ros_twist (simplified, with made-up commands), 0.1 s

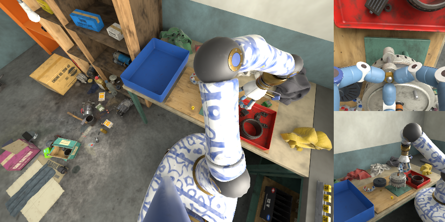R 439 4 138, -3 10 -99, -89 45 7, 14, tips 0 -15 132, 13 8 132, -13 7 132. Base. Camera -8 179 711, 35 19 -92, 48 -88 0

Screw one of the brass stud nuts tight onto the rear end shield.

twist: {linear: {x: 0.000, y: 0.000, z: 0.000}, angular: {x: 0.00, y: 0.00, z: 0.00}}
gripper: {position: 0.021}
thumb: {thumb_x: 0.000, thumb_y: 0.000, thumb_z: 0.000}
index: {index_x: 0.000, index_y: 0.000, index_z: 0.000}
middle: {middle_x: 0.000, middle_y: 0.000, middle_z: 0.000}
cmd_vel: {linear: {x: 0.000, y: 0.000}, angular: {z: 0.00}}
